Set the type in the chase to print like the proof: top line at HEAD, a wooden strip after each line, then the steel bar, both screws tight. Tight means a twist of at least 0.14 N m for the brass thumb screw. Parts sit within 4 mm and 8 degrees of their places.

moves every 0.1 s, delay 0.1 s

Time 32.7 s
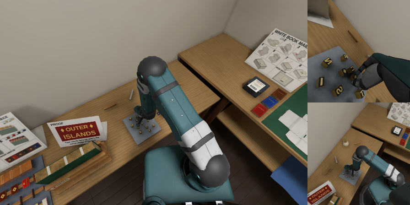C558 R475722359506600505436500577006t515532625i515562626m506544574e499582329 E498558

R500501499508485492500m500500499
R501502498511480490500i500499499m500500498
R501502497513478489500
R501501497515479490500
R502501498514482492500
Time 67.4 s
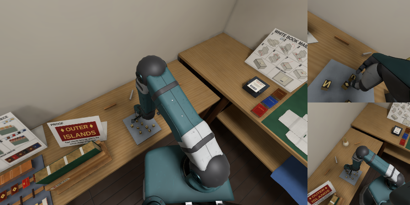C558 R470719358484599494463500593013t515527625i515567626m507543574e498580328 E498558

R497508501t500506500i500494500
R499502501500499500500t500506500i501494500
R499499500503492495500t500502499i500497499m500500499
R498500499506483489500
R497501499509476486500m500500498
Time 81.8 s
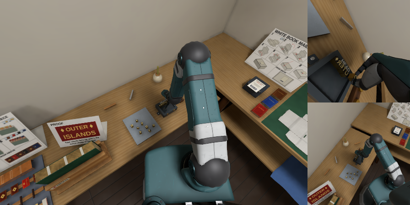C558 R527712390531593521444500583005t515532624i516559626m507544565e532575338 E498558

hold
R500504501498500500500
R500509502496501500500
R500513502
R500514501499500500500
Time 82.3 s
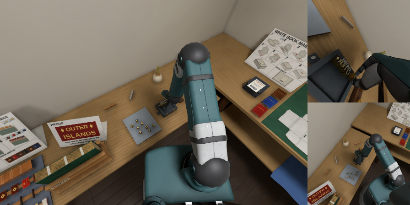C558 R527714390531593518444503583005t515532624i516559626m507544565e532577339 E498558

R498510500
R497504500
R496501499500500501500
R497500499
R498500499
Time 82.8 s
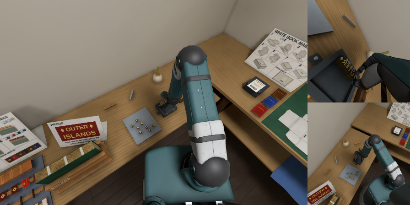C558 R526718390531594517444503583005t515532624i516559626m507544565e531580341 E498558

hold
hold
hold
Rt501504499i501496499
Rt500499500i500499500
Rt500498500i500502500
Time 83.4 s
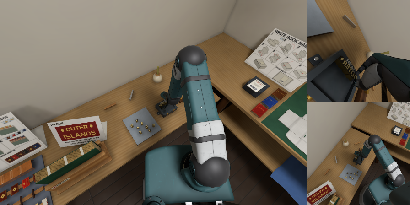C558 R525718390530594517444503583006t515531625i516560626m507544565e531580341 E498558

Rt500496500i499504500
Rt500495500i499507500m500500502
Rt500498500m500498504
Ri500503500m500498504
Rm500498504
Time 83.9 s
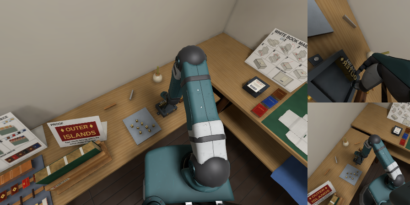C558 R525718390530594517444503583013t515527625i515567626m507542569e531580341 E498558

R500496500m500500502
R500489500m500500502
R495485498499501501500m500501502
R487485494499502504500
R474489489498503507500m500501502
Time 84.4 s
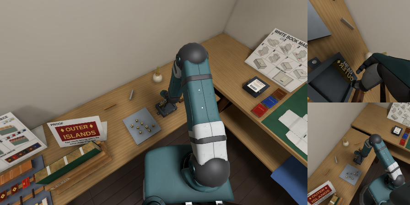C558 R523713389529594516445503583013t515527625i515567626m507542572e531577339 E498558

R459495482497505511500
R451500476497507514500
R449500472496507515500
R451500469495507515500
R454500467494507515500
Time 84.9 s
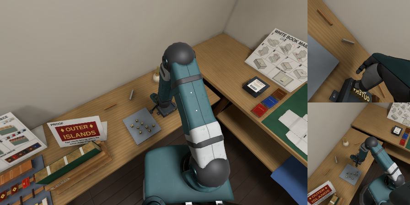C558 R500711377508599508455496589013t515527625i515567626m507543574e519573334 E498558

R455501465494507515500
R458501463493507514500
R461503462493507514500
R465506462493507513500
R474512469494505510500
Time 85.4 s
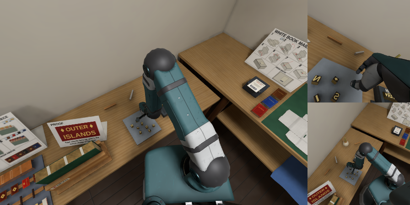C558 R475713355479598495470498595013t515527625i515567626m507543574e502575327 E498558

R485519482496502505500
R493518493498501502500
R497509497
hold
hold
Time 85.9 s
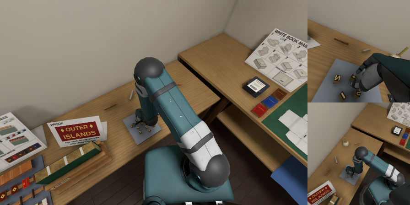C558 R471719350474596492472500596013t515527625i515567626m507543574e497581327 E498558

hold
R498506502500501501500t500506500i500494500
R496511503500502502500
R498508502t500505500i500493500
Rt500505500i501493500
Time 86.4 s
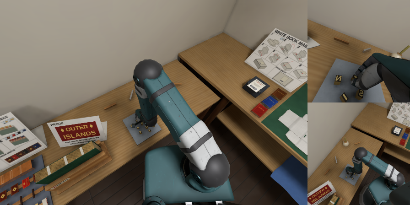C558 R470722351472596492473500596006t515532625i515562626m507543574e496584328 E498558

Rt500505500i501493500
R500500500500502501500t500503500i501496500
R501501500499507506500t500502499i500496498
R502502499498513512500m499500499
R503502499498518518500i500497499
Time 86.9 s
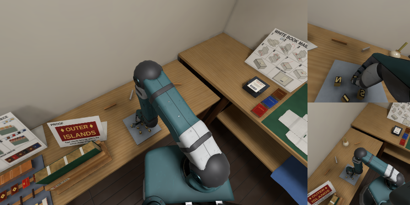C558 R470722351463593494484499599002t515533625i516557626m506543573e495587329 E498558

R504503499499520522500i500498499
R505504498500519525500
R505504497501516524500
R503503498501509515500
R501501500501503506500
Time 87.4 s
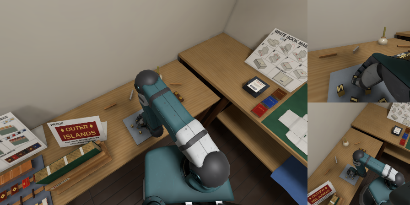C558 R471723350431572509513500599002t515533625i516557626m506543573e494600332 E498558

hold
hold
Rt500502500i500498500m500500499
R500498500t500501500i500499500
R500493500t500499500i500501500m500500501
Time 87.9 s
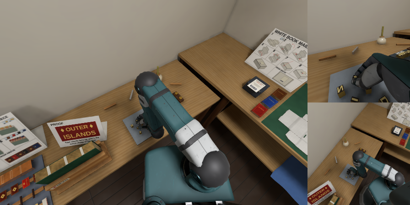C558 R471723351430570510514500599002t515533625i516558626m506543572e494602333 E498558

R500488500501499499500t500497500i500503500m500500501
R500490500504495493500t500495500i499505500
R499495500508489486500t500494500i499508500
R497497499513482479500t500497500m500500501
R496498498517476473500
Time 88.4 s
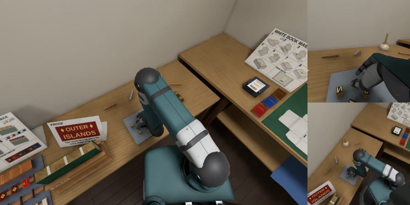C558 R471719351440579509501489599011t515527625i515564626m506543573e495597332 E498558

R496498498519473471500
R495498497519472471500
R495499497519471471500
R496500496520471471500
R496500496520470472500
